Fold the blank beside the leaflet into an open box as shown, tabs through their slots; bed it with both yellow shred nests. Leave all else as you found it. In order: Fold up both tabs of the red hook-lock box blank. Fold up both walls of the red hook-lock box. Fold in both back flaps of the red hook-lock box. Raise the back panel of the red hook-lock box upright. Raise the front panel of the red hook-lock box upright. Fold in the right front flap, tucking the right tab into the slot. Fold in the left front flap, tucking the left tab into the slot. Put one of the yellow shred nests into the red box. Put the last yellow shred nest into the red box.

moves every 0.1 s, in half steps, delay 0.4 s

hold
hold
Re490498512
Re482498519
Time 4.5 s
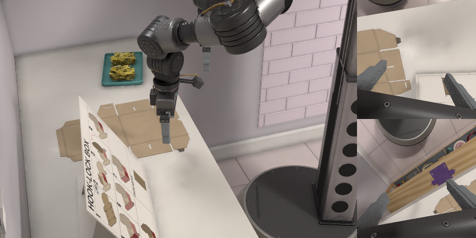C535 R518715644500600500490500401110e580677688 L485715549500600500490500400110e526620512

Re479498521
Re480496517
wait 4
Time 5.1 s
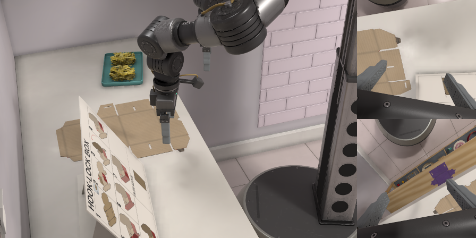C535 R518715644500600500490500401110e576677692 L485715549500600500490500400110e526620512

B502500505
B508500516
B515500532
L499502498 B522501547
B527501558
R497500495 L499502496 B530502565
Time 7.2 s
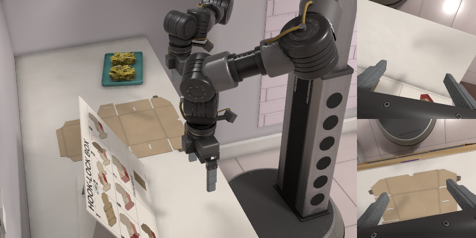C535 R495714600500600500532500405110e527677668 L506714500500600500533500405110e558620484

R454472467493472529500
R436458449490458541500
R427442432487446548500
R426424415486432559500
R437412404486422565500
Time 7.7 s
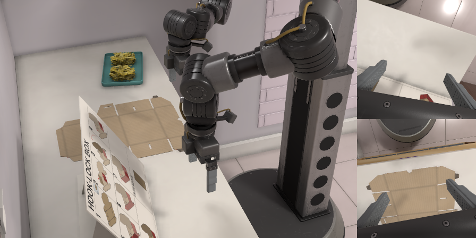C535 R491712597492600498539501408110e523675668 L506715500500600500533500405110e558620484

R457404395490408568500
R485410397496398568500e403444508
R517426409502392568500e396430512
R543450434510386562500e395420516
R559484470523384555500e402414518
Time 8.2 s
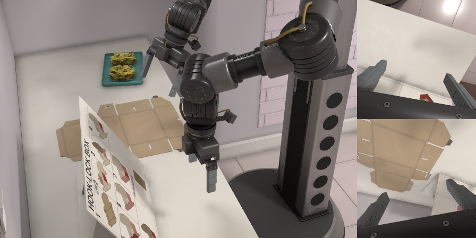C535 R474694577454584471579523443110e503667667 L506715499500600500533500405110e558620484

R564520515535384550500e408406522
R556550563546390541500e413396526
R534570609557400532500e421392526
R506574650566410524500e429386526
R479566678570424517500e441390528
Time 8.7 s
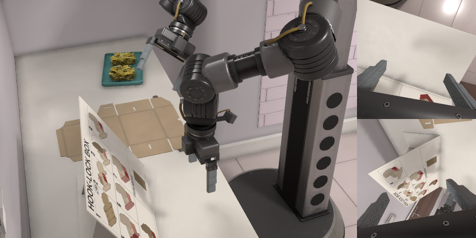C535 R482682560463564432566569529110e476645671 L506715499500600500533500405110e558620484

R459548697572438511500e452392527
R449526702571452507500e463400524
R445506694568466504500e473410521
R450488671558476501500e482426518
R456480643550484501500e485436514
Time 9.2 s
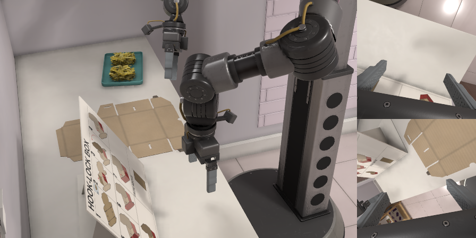C535 R485698594493590457499543590110e460618679 L506715499500600500533500405110e558620484

R466478613540490500500
R477482575527494500500
R491488537
R498496512506500500500
hold
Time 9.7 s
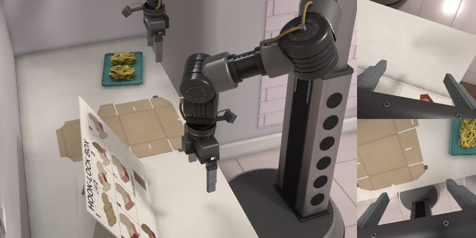C535 R473697637496600504474495597110e455600684 L506715500500600500533500405110e558620484

R500500500
hold
R500500500500500500460 L499500504500502500460
R500500500498500499460e501494498 L495496522500518500460
R500500500498500499460e499486496 L493492544502538501460
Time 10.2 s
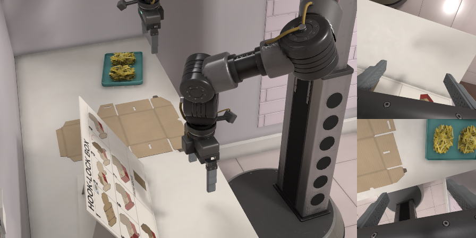C535 R470695645496599514473486595110e454599684 L506715499500600500533500405110e558620484

R500500500500500500460e499484491 L489486570504562501460
R502500501500500500460e499484491 L485482590504582499460
R500498500500500500460 L482478601504596499460e439482523
R499500502500500500460 L483478604504602499460e431476529
R499500502500500500460 L484476600503606497460e422468535
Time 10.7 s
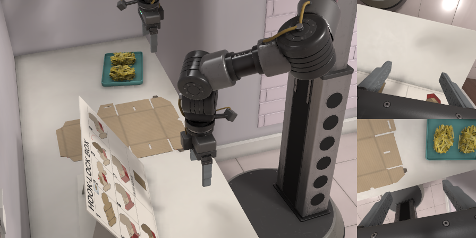C535 R470695645496599513473486595082e454596684 L505714505500600501514501401077e555620485

R499500502500500500469 L487476592503606497464e420468543
L488478582503606497500e423466546
L489478576504608495500e422458551
L490476568502608494500
L490476562499608496500
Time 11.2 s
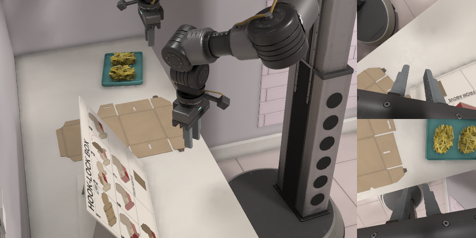C535 R470695645496599513473486595010e454595683 L500708531503600503432504427014e537614493

L492476554499606496500e435458562
L494478546499606496500e440448561
L493476538497606495500
L493478531497602495500
L493480523497590497500
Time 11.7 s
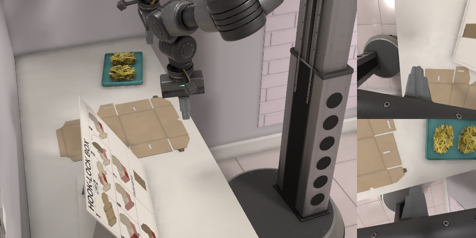C535 R470695645496599513473486595000e454595683 L497702549509600498402509515000e519604507

L495484515499576498500
L497488510498558499500
L500492506498538499500
L499496504500522500500
L499498502500508500500
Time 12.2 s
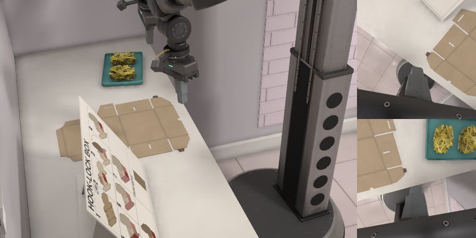C535 R470695645496599513473486595000e454595683 L495697558507599489450513586000e509595518

hold
hold
hold
R502506501e499506502 L500504500e499500502
R502516501e499516502 L500514500e499510502
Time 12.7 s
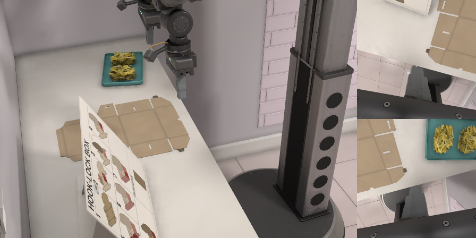C535 R470695645496599513473486595000e454595683 L495695559504599487473514595000e508594520

R500526500e499528502 L500528500e499524502
R500538500e499536502 L500540500e500538500
R500548500e500544500 L498548499e500544500
R500548500e500546500 L500548500e500546500
R500542500e499544502 L500542500e500544500
R500542500e499544502 L500542500e501544498
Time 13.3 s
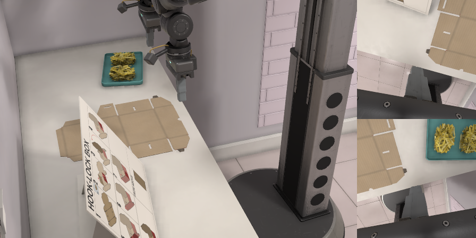C535 R471699645496599513473486595000e454600683 L495700559504599487473514595000e508599520

R500544500e499544502 L500544500e501544498
R500544500e500544500 L502544501e500544500
R500544500e500542500 L500544500e500542500
R500542500e500542500 L500542500e500542500
R500542500e499542502 L500542500e500542500
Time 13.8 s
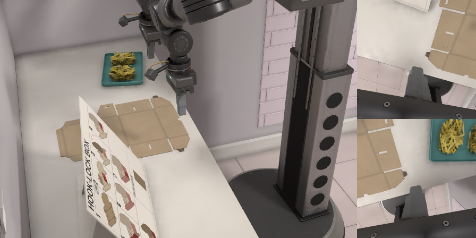C535 R470712645496599513473486595000e454612683 L495712559504599487473514595000e508611520

R500540500e499540502 L502538501e501540498
R502540501e499540502 L502540501e501540498
R500540500e499540502 L500540500e500542500
R500540500e499540502 L500542500e500542500
R500542500e500540500 L500542500e500542500
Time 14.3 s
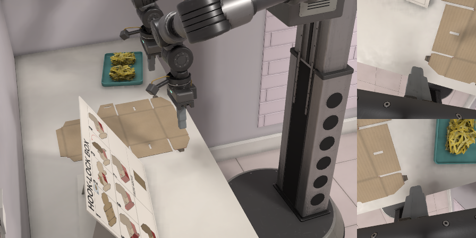C535 R470723645496599513473486595000e454623683 L495723559504599487473514595000e508622521

R500538500e500538500 L500538500e500538500
R500534500e499536502 L500534500e500534500
R502534501e499534502 L500534500e500534500
R502534501e500532500 L500534500e500534500
R501528498e500528500 L500528500e498528499
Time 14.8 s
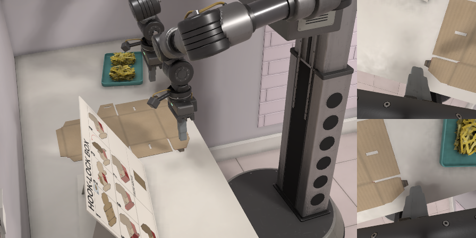C535 R470734645496599513473486595000e454634683 L495734559504599487473514595000e508632520

R501516498e499518502 L502516501e499520496
R500504500
hold
L500500500
hold
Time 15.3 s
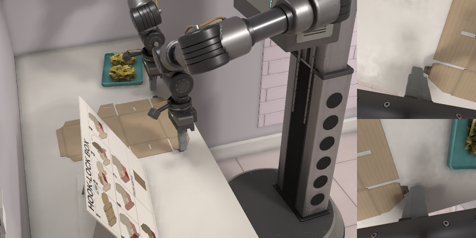C535 R471742645496599513473486595000e454642683 L495742559504599487473514595000e508640520

hold
R503512497 L499512502
R504520495 L499520504
R504522495 L499520504
R501514496 L499514504
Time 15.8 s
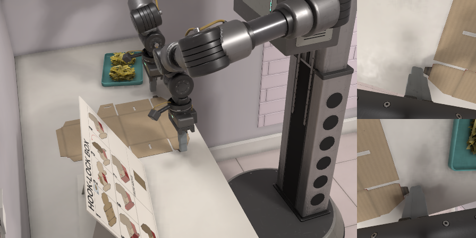C535 R470742645496599513473486595000e454641683 L495742559504599487473514595000e508640520

R502506494 L498508506
R503504490 L498502508
R503502490 L498500508
R504500495 L500498506
R505500510 L502498521
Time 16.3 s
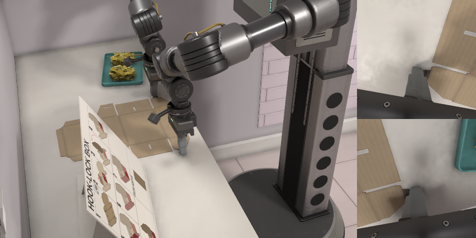C535 R471745644496599514473486595000e455644681 L495745560504599487473514595000e508643522

R508500523 L504498535
R508498521 L503500532
hold
R502494494497500497500
R502490488495500496500 L499502502
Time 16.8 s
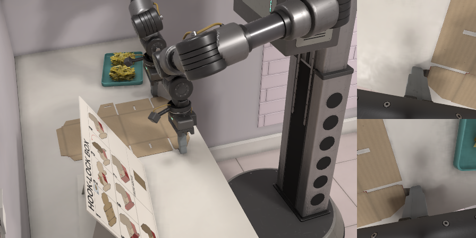C535 R472745646496599514473485595000e455645683 L495745563504599486473515595000e506643525

R505488485490500497500
R506490481489500496500
R507496477487500496500
R508504475485500495500 L499502504
R506518481487500496500
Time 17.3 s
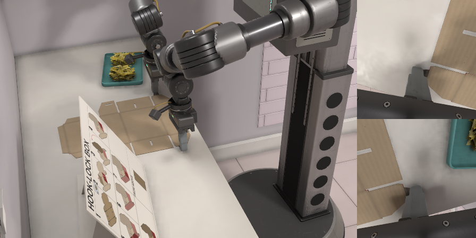C535 R472743647497599512473488595000e454643686 L495745564504599486473515595000e506644526

R504524487489500496500
R502518492
L499500504
R501510496498500499500 L499498504
L499496504
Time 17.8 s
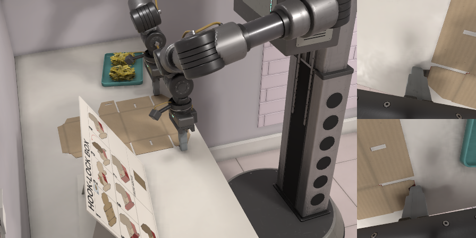C535 R474745642500600501473499596000e454646691 L495745565504599486473514595000e506644525

L498492506504500501500
L497488510506500502500
L494488513508502502500
L493490517510502503500
L492498520514500502500
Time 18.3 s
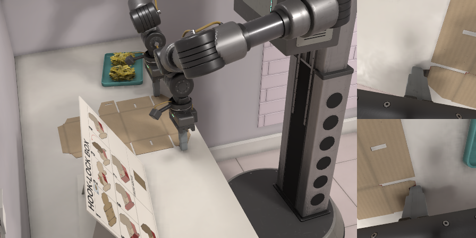C535 R474745642500600500472500596000e455646692 L496745565504599487473514595000e506643525

L494506521514500502500
L495516515511500504500
L494522513511500504500
R501504496 L496518507
R501500498 L498506501
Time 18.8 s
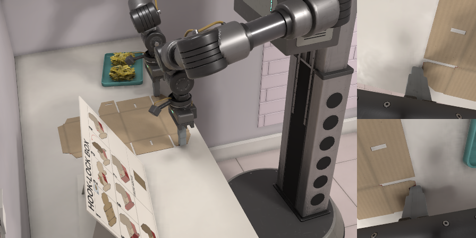C535 R474745642500600500472500596000e455646692 L494743569502600495473505596000e508643522

R500494500 L499496498
R497488503 L498486493
R485480508504500501500 L491476483496500499500
R468478509508500502500 L480476475492500498500
R443484501510500503500 L453484469490500499500e490474514
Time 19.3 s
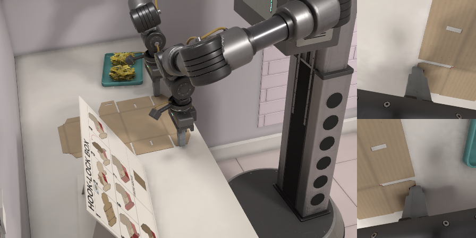C535 R474745642500600500472500596000e455646692 L494745570500600500473500596000e509645520

R423492493510500503500 L429492466490500497500e484476526
R420502488510500503500 L423502470490500497500
R431510485510500503500 L434508476490500497500
R459508490 L464508487
L487502496
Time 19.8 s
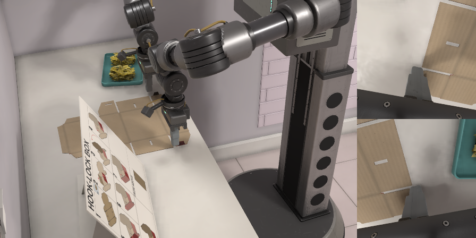C535 R463741643499600506472494596000e454641690 L485741564502600494473506596000e507640522

hold
hold
hold
R492510498e500502492 L496510501499498502500
R489518496e501508490 L493518502
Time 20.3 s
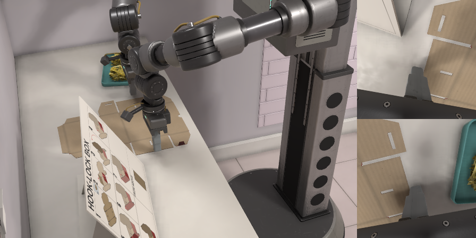C535 R454742641498599510473490596000e454641685 L476742560503599490473510596000e505640527

R491520495e501508490 L493520502
R497514497e501510490 L495514503
R500506494 L496508505
R503502490 L498502508
R503500490 L500498508
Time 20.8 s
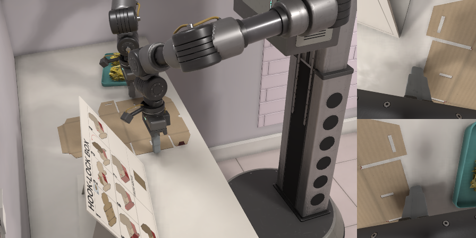C535 R452745640497599510473490596000e454642684 L475745561503599490472510596000e504642528

R502494492 L499494504
R502486492 L498486506502500501500
R502478492494498498500 L498478508506500502500
R505470489489500496500 L498470512511500504500
R507464485481500494500 L497464518519500506500
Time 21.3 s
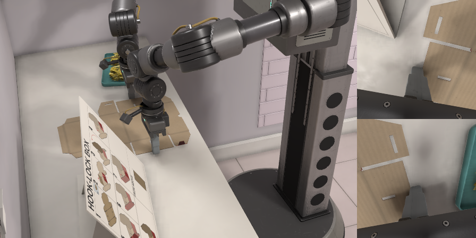C535 R452745639497599510473489596000e454642682 L474745562503599489472511595000e504642530

R508460475475500492500 L492458525525500508500
R509458465471500493500 L489458534529500509500
R512462454469500491500 L488462545533500508500
R514470446466500489500 L486470554535500509500
R517482438466500489500 L484482560535500509500
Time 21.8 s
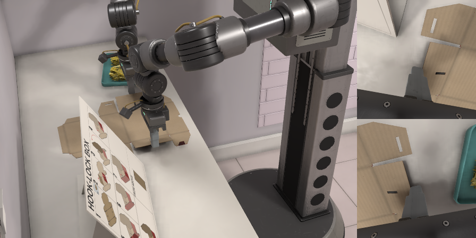C535 R452737637500600500472500596000e454638690 L474737564499600500472500596000e507638522

R517496436466500489500 L482494566535502509500
R518512434467500490500 L480510565533502508500
R518526434471500491500 L480524565529500507500
R516540442477500493500e505550491 L482538559523500507500
R513550450481500494500 L484550552519500506500
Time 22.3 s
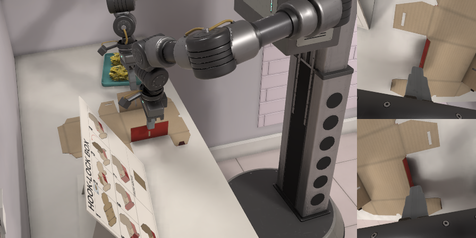C535 R456729624508596472473529592000e454639700 L470729577491596528473471592000e512639514

R510550459487500496500 L488548540513500504500e499546516
R511546470492500498500 L493544531510500503500e496534520
R509534484 L497532518e498522514
R504520493 L498520508e500516508
hold
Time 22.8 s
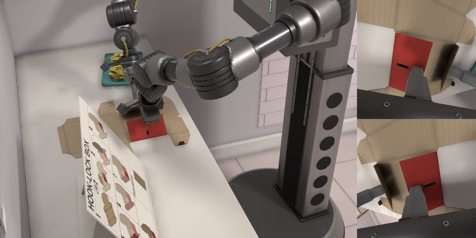C535 R460738610514588454476548584000e456652699 L465738591486588546476452584000e513653516

R500502500 L500500500
R497486510502500501500 L503484490496498499500
R494466521508500502500 L506466479490498497500
R488448538517500505500 L512448462483500495500
R486446554525500508500 L516446446477500493500
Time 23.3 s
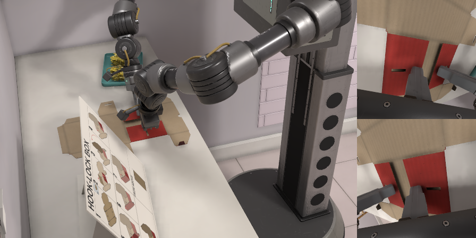C535 R461742608514587452476550583000e457655697 L465743593485587548476450583000e513656518

R472460571529502515500 L515460425468498496500
R456480583532506524500 L505480407459496504500
R429502581533506535500e496458493 L482502394452494513500
R407518572533506543500e495470475 L459516389450494520500
R402530560532504545500 L450530397450496520500e479490533
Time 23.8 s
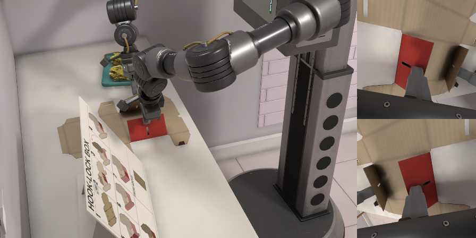C535 R457732619507594466474535590000e455643699 L468732582488594532474465590000e512643515

R415536545529502540500 L454538417453498517500
R439534529524500530500 L464536441462500514500
R465534519517500520500 L479532466476500509500
R484520510 L490518484488500505500
R495508503503500505500 L497508495495500503500
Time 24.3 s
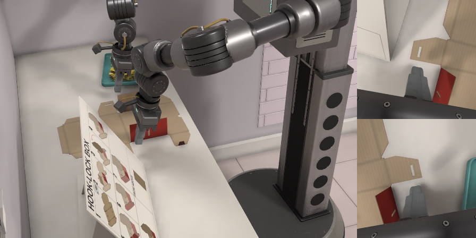C535 R436736636473596493472499596000e454638693 L459736556474596491472501596000e508638520

L501500498
L502500501
hold
R501504498 L500506500
R501512496500498500500 L500514500
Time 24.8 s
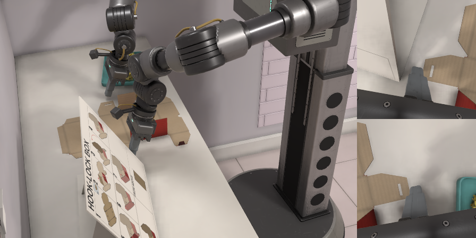C535 R431741638464593500473490596000e454641688 L457741552470593481472511595000e506641524

R499518496 L499520502
R499518496 L499518502501498498500
R502512494 L498512506
R502504492 L498504508500500500500
R503500490 L499498510
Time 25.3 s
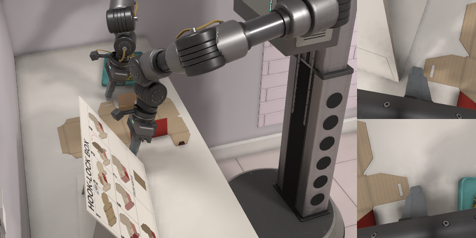C535 R431743637464593500472490595000e454642688 L456743552469593481472511595000e506643524

R502496492 L498494506
R502490494 L499488504502500501500
R502480494496498499500 L498482506504500501500
R503470490490500497500 L500472508508500502500
R504462489485500495500 L498462512515500505500
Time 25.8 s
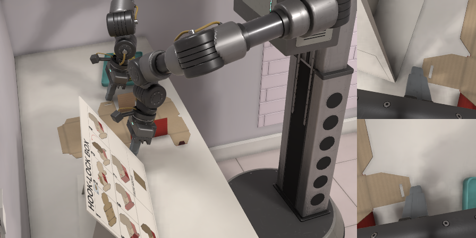C535 R432744636464593500472489595000e454643686 L456744553470593480472511595000e506644526

R506458481479500494500 L496458520523500507500
R509452471471500491500 L491452529529500509500
R512452460467500490500 L488452540533502510500
R516456448466500489500 L485456550534502511500e523488465
R519466439466498489500 L482468559535500509500
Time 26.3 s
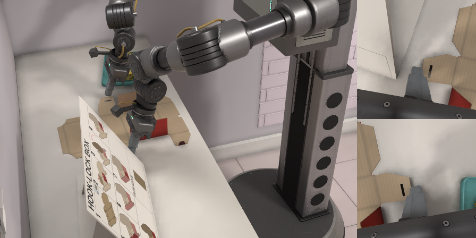C535 R432737635467594492471498596000e454639692 L456737554468594489471502596000e508639520

R521480431466498489500 L480480567535500509500
R522498429466500489500 L478496573533500510500
R522514427467500490500 L478512573533500510500
R520528433469500491500 L480526567531500509500
R519542439474500490500e507558492 L482540559529500507500
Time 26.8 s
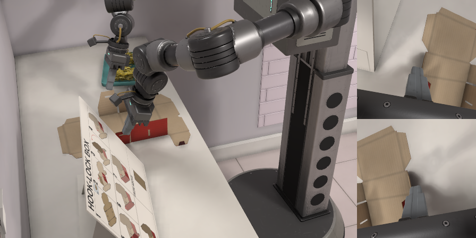C535 R436726622474590465472528592000e455638703 L452726567460590515472472592000e513638512

R515548452478500491500e508554494 L485546548524500505500
R512540462479500494500 L488540538521500506500
R510532476484500497500 L492532527515500507500
R507524485 L497524516
R502504499500500500500 L501504502498500499500
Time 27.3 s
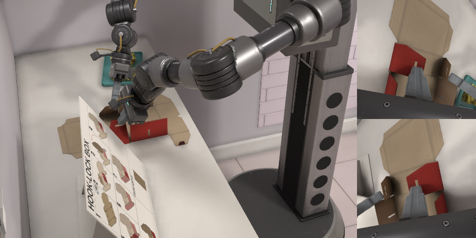C535 R441733605482580443476552582000e456652702 L447733584454580538475448581000e515652513

R496478511510500503500 L506480487490500497500
R491456531519500506500 L507458469481500494500
R487448550531500509500 L515448450471500491500e482416499
R475448568537498509500 L520446433464502489500e484408499
R461452580541494510500 L522448421459504490500e487410502
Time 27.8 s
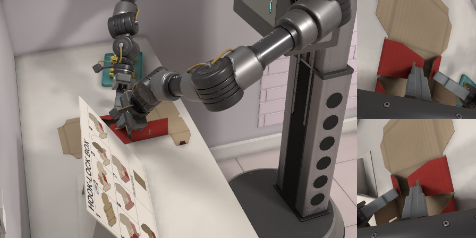C535 R442736603482578440476556579000e457655702 L446736587452578540476444580000e515656514

R446470567543494509500 L531462440455504488540e478424525
R433492534546498508500 L545478484455502488540
R432510498543502511500 L552494520458498493540
R444528479536504513500 L553510533461494498540
R463530472523504513500 L541514531472494504540
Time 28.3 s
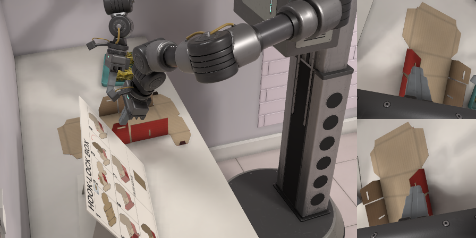C535 R434725619476591466470527592000e454637699 L452724571460590515474474593000e512636514

R482528476 L527514523484498505527
R496520484 L515512513
R500510494 L507508504
hold
hold
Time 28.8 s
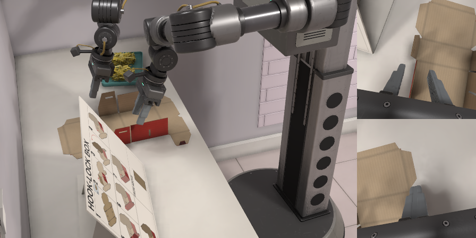C535 R422730615468594489471501596000e455636675 L462725577460591489472500596056e502632533

hold
R508506500502500501500 L503522503502498501500
R515512500 L507546504502496501500
R515508500 L506566502
R510496503 L502570501e500550513
R507488504 L502562501
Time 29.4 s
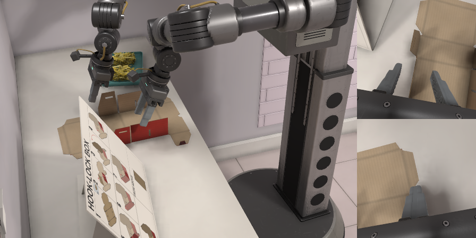C535 R422731614467594490471500596000e455637674 L463726578460591488472500596056e501634534

R510486503 L502544501
R512486502 L500528500
R514488502 L500516500
R519486506 L500506500
R524482510
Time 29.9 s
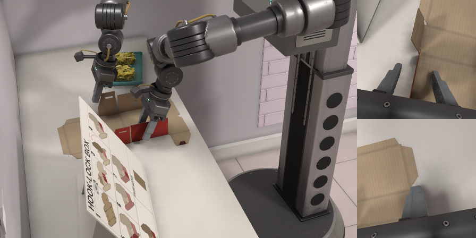C535 R425731615467594491471499596000e455637675 L464742578460591488470500595056e502645536

R536478513e496478511 L500504500
R548478515e497476510
R558484516
R563494519
R565506520
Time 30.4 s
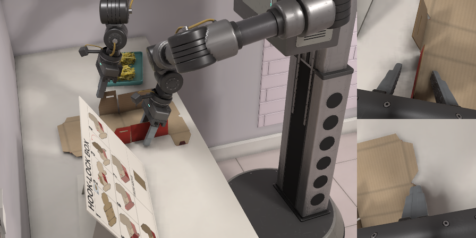C535 R430727616467594490471500596000e454633677 L464744578460591488470500595056e502646536

R563518519
R557530518
R550536515
R536536511 L500498500
R525532508 L500494500499500502460
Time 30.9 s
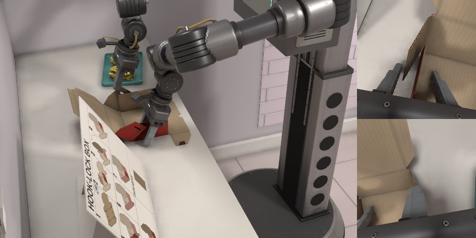C535 R445724621467594490471500596000e454632679 L464744578460591488470499595056e502647536

R513522504 L498494499499500502460
L498498499499500502460
L500500500499500502460
L500500500500500500461
R500502500
